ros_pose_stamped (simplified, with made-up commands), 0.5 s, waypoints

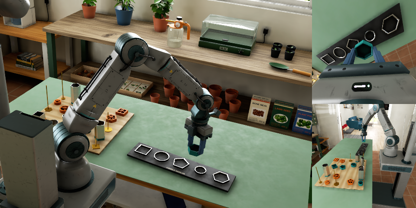R 414 -357 121, -1 1 -100, -47 -88 0, 52. Base. Camera -868 -679 1047, 81 32 -49, 40 -91 6
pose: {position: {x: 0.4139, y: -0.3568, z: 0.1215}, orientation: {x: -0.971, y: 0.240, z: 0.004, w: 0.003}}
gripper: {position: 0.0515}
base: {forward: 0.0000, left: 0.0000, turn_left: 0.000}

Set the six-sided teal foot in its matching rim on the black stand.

pose: {position: {x: 0.4099, y: -0.4672, z: 0.0827}, orientation: {x: -0.960, y: 0.280, z: 0.004, w: -0.001}}
gripper: {position: 0.0415}
base: {forward: 0.0001, left: 0.0000, turn_left: -0.001}
